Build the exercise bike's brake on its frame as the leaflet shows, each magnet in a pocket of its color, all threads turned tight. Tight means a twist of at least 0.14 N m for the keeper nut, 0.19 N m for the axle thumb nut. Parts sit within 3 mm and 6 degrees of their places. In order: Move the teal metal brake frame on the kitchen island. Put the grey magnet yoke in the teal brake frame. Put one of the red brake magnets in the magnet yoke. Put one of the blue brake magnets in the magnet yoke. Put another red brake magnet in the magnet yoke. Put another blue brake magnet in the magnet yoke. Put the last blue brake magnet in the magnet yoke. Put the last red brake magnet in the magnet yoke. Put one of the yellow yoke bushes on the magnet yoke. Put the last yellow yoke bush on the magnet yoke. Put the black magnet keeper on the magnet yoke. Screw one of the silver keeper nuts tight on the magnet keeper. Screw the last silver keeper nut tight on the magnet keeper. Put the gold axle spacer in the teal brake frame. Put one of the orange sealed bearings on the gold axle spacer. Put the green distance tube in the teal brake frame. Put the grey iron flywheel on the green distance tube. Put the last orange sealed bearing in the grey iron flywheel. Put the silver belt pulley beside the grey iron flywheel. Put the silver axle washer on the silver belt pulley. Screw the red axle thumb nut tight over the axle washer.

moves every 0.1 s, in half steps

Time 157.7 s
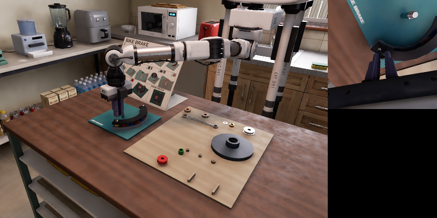C528 R458616454501600500568499573012e546554476

R483512497
R497504497500496500500
R501500497
hold
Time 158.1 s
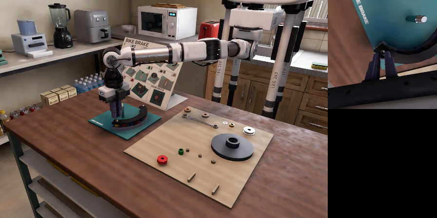C528 R457617454500600500566500575012e543555478

hold
R500502500
R500506500
R501508502
R501510502
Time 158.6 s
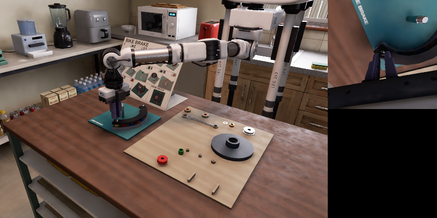C528 R456618454501600500566500575012e543556478

R500512500
R500514500
R500510500
hold
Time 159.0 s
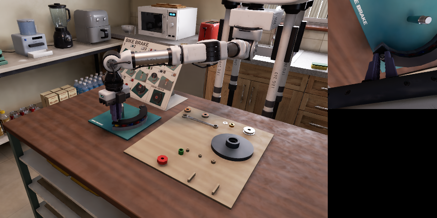C528 R456620454501600500566499575012e543557478

R500500500
hold
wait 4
R500500500500548500500
R500500500500594500500
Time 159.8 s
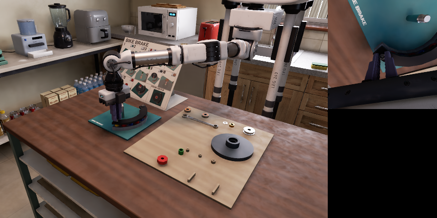C528 R456620454501600500574499567012e543557478

R500500500500614500500
R500500500500614500500
R500500500500616500500
R500500500500616500500
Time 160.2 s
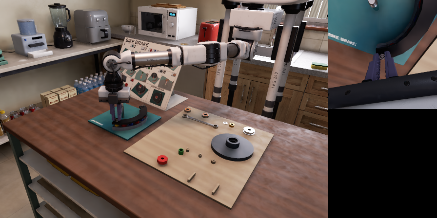C528 R456620454501600500599499490012e543558478

R500500500500616500500
R500500500500616500500
R500500500500616500500
R500500500500614500500
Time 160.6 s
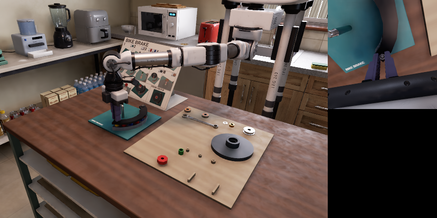C528 R456620454501600500559500419012e543559477

R500500500500614500500
R500500500500616500500
R500500500500616500500
R500500500500616500500
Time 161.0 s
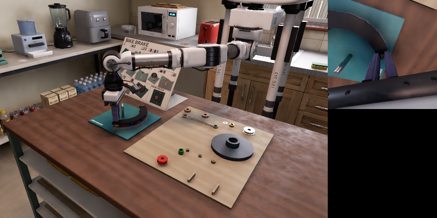C528 R456620454500600500479500402012e543560477

R500500500500616500500
R500500500500616500500
R500500500500616500500
R500500500500616500500
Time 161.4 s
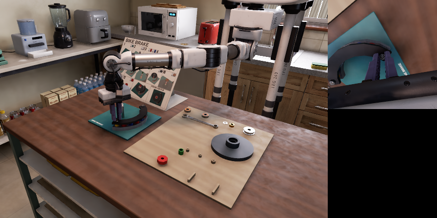C528 R456620454500600500413500450012e544561477

R500500500500616500500
R502500499500616500500
R502500499500616500500
R502500499500616500500
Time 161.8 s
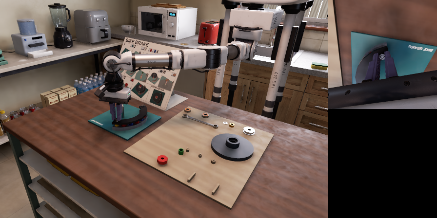C528 R456620454500600500405500532012e544561477

R500500500500616500500
R500500500500608500510
R500500500500570500500
hold
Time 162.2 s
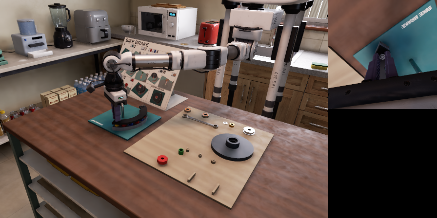C528 R456620454500600500449500586019e544562477

hold
R500500500500500500500
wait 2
R500500500500452500500
R500500500500404500500
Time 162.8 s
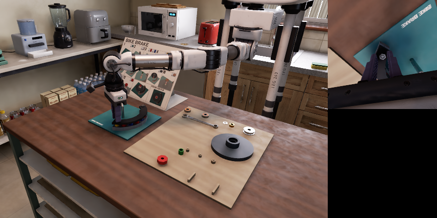C528 R456620454500600500441500580022e544562477

R500500500500380500500
R500500500500380500500
R500500500500380500500
R500500500500380500500
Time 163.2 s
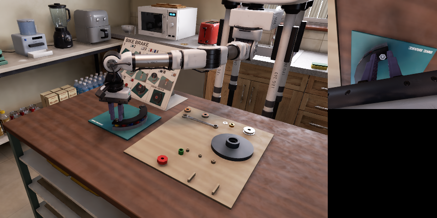C528 R457620454500600500400500507022e544561477

R500500500500380500500
R500500500500380500500
R500500500500380500500
R500500500500380500500
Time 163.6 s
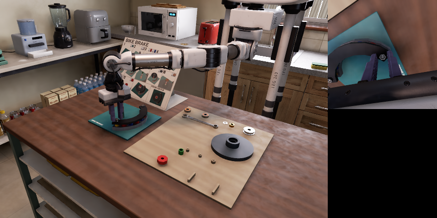C528 R457620454501600500431500428022e544561477

R500500500500380500500
R500500500500378500500
R500500500500378500500
R500500500500380500500
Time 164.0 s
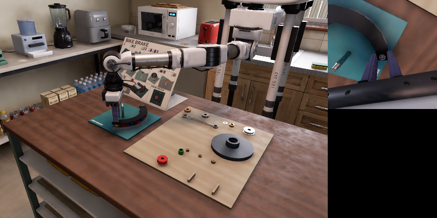C528 R457620454501600500511500401022e543560477

R500500500500380500500
R500500500500380500500
R500500500500380500500
R500500500500380500500
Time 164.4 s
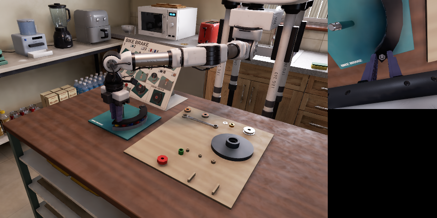C528 R457620454501600500583500444022e543559477

R500500500500380500500
R500500500500380500500
R500500500500380500500
R500500500500380500500
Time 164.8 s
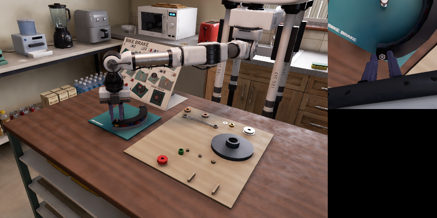C528 R457620454500600500596500528022e544558477

R500500500500380500500
R500500500500388500478
R500500500500428500500
R500500500500472500500
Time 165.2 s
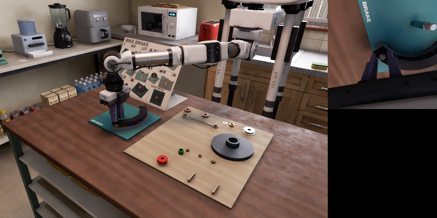C528 R457620454500600500552500585022e544557477

hold
hold
hold
hold
hold
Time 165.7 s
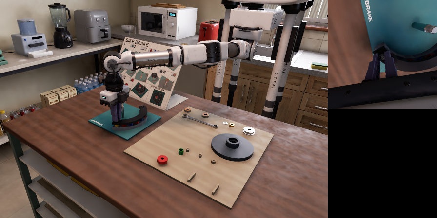C528 R457620454500600500551500586012e544557477

R500500500500548500500
R500500500500596500500
R500500500499618498500
R500500500499620498500
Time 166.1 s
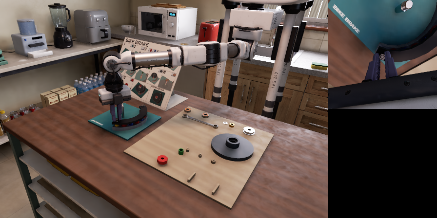C528 R456621454501600500593499537012e543558478

R501500502500620500500
R501500502500620500500
R501500502500620500500
R501500502500622500500
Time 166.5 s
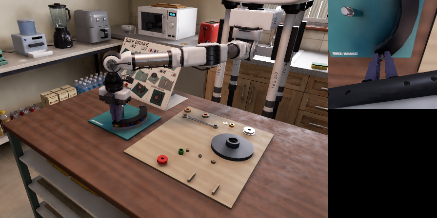C528 R456621454500600500588500453012e544559477

R503500501500622500500
R503500501500620500500
R503500501499620498500
R503500501499620498500
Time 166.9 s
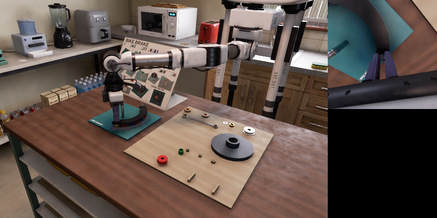C528 R456621454500600500520500402012e544560477

R503500501499620498500
R503500501499620498500
R502500499499620498500
R502500499499620498500
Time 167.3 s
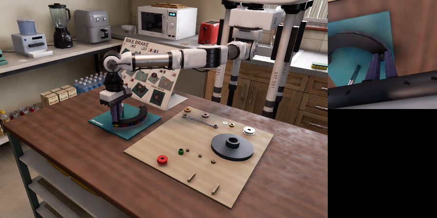C528 R456621454500600500438500422012e544561477

R502500499500620500500
R502500499500620500500
R502500499499620498500
R502500499499620498500
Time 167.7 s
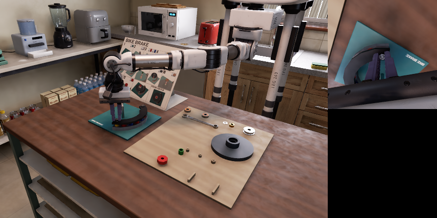C528 R456621454500600500400500497012e544561477

R502500499499620498500
R502500499500620500500
R502500499500620500500
R502500499499612498510
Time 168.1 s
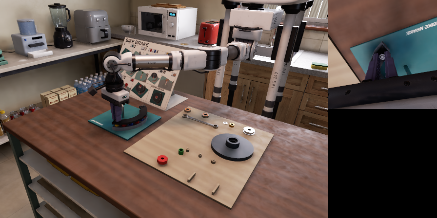C528 R456621454500600500433500574012e544562477

R502500499500572500500
R500500500500528500500
hold
hold
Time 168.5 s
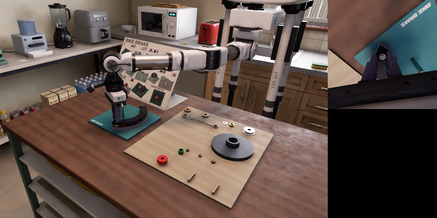C528 R457621454500600500451500587022e544562477

hold
hold
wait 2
R500500500500452500500
R500500500500404500500
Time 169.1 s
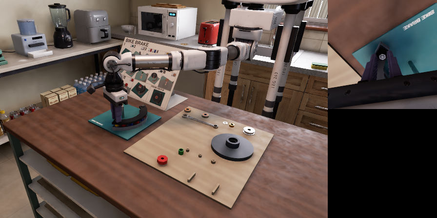C528 R456621454501600500432500574022e544562477

R500500500500382500500
R500500500500380500500
R500500500500380500500
R500498500500380500500
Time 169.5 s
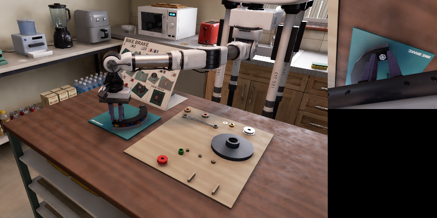C528 R457621454501600500400501496022e544562477

R500498500500380500500
R500500500500380500500
R500502500500380500500
R500500500500378500500
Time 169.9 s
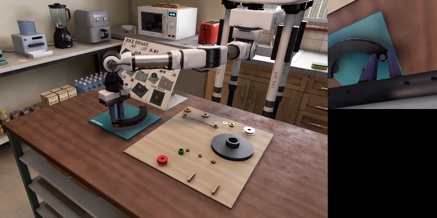C528 R457621454501600500430501428022e543561477

R500500500500378500500
R500500500500380500500
R500500500500380500500
R500500500500380500500
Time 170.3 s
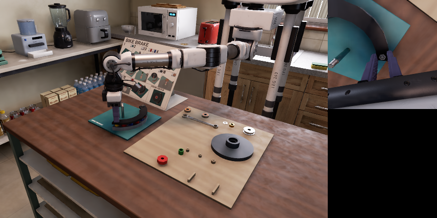C528 R457621454501600500522500402022e543560477

R500500500498380501500
R500500500498380501500
R500500500500380500500
R500500500500380500500
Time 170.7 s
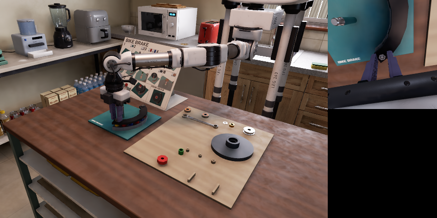C528 R457621454501600500589499454022e544560477

R500500500500380500500
R500500500500380500500
R500500500500380500500
R500500500500380500500
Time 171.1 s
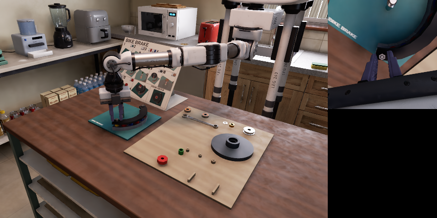C528 R457621454501600500592499538022e543559477

R500500500500380500500e502484504
R500500500500388500478
R500498500500428500500
R500500500500472500500
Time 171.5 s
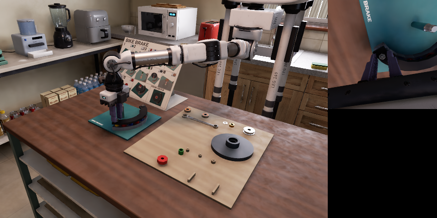C528 R457621454501600500551500586022e543556478

hold
hold
hold
hold
hold
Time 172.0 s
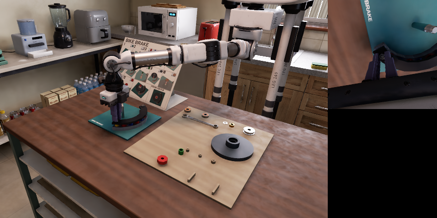C528 R457621454501600500551500586012e543556478

R500500500500548500500
R500500500500596500500
R500500500500618500500
R501500502500620500500
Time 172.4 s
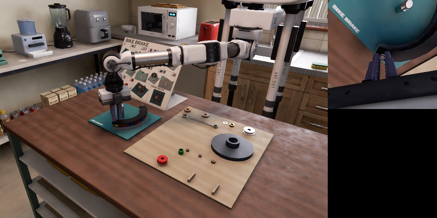C528 R456621454501600500593499537012e543557478

R501500502500620500500
R501500502500620500500
R501500502500620500500
R501500502500620500500
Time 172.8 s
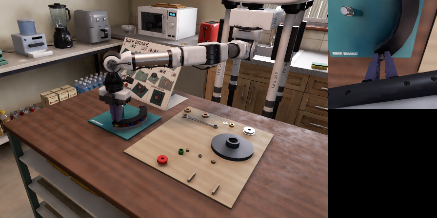C528 R456621454500600500588500453012e544558477

R503500501500620500500
R503500501499622498500
R503500501499622498500
R503500501501620497500
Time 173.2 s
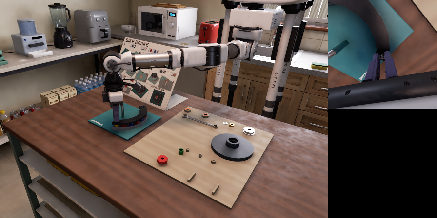C528 R456621454500600500520500402012e544559477

R503500501501620497500
R503500501500620500500
R503500501500620500500
R502500499499620498500
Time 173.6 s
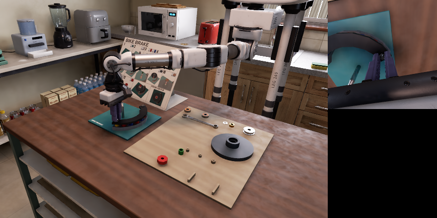C528 R456621454500600500438500422012e544560477

R502500499499620498500
R502500499499620498500
R502500499500620500500
R502500499500620500500
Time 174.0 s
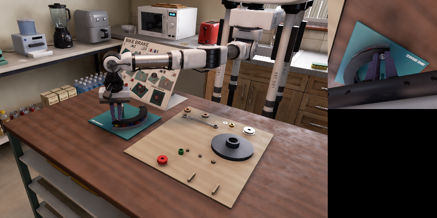C528 R456621454500600500400500497012e544561477

R502500499500620500500
R502500499500620500500
R502500499500620500500
R502500499500612500510
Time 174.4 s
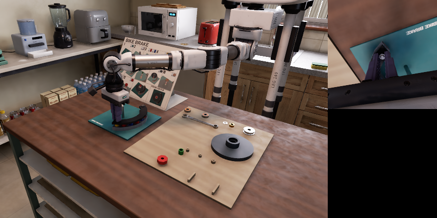C528 R457621454500600500433500574012e544562477

R500500500500572500500
R500500500500528500500
hold
hold
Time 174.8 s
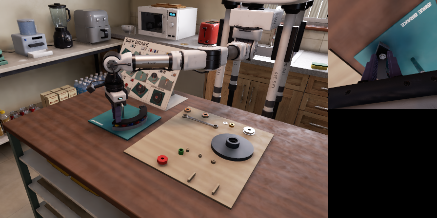C528 R457621454501600500451500587022e544562477

R500500500
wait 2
R500500500500452500500
R500500500500404500500
R500500500500382500500
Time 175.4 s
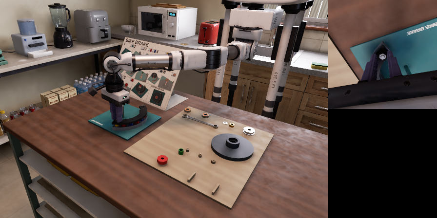C528 R457621454500600500418500558022e544562477

R500500500500380500500
R500500500500378500500
R500500500500378500500
R500500500500380500500
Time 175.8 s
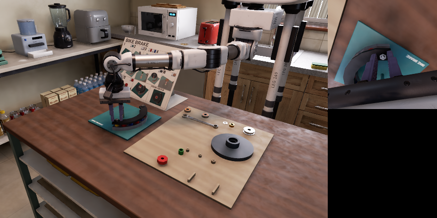C528 R457621454501600500403501474022e544561477

R500500500500380500500
R498500501500380500500
R498500501500380500500
R500500500500380500500
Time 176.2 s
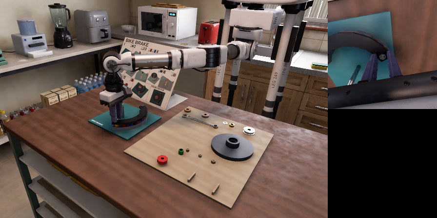C528 R456621454501600500458501409022e543561477

R502500499500380500500
R500500500500380500500
R500500500500380500500
R500500500500380500500
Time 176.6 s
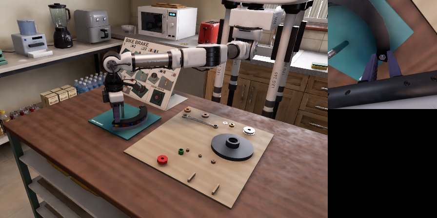C528 R457621454501600500542500409022e543560477

R500500500500380500500
R500500500500380500500
R500500500500380500500
R500500500500380500500
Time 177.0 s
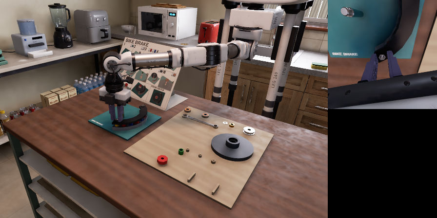C528 R457621454500600501597500474022e544559477

R500500500500380500500
R500500500500380500500
R500500500500380500500
R500500500500380500500
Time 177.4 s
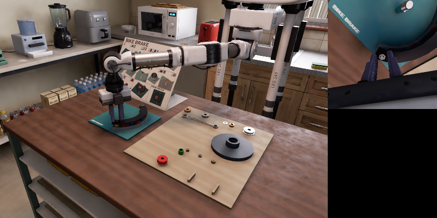C528 R457621454500600500582500557022e544558477

R500500500500386500478
R500498500500428500500
R500498500500472500500
R500500500
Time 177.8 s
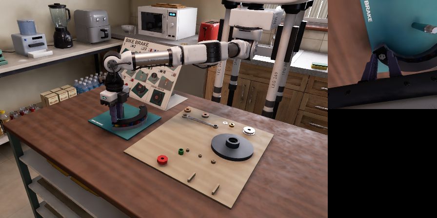C528 R457621454500600500550500586017e544557477

hold
hold
hold
hold
R500502500499548498500
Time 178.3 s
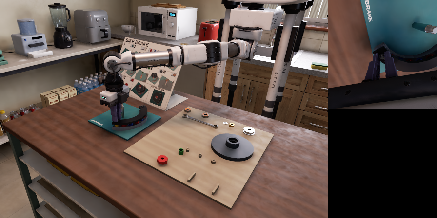C528 R457621454500600500551500586012e544557477

R500502500499598498500
R500502500500620500500
R500502500500620500500
R501502502500620500500
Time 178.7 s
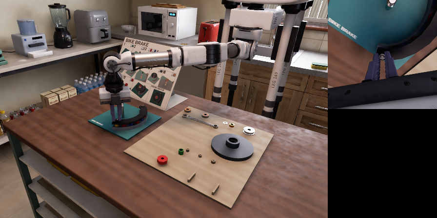C528 R456621454500600500599500516012e543558477

R501502502500620500500
R501502502500620500500
R501502502500620500500
R503502501500620500500
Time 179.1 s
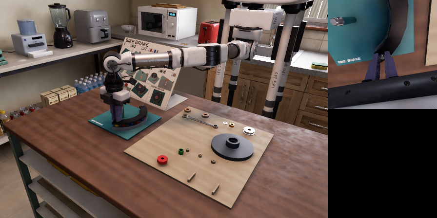C528 R456621454500600500576500435012e544559477

R503502501500620500500
R503502501499620498500
R503502501499620498500
R503502501499620498500
